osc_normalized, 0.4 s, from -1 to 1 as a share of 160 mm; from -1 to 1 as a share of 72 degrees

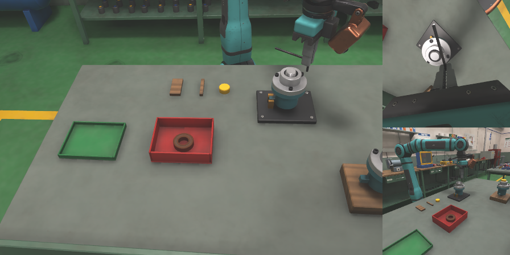R 468 185 160, 1 1 -100, -86 51 0, 4. Camera 1178 55 662, -67 -16 -73, -16 98 -7

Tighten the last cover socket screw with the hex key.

[-0.038, -0.037, -0.006, 0.003, 0.004, 0.639, 0.99]
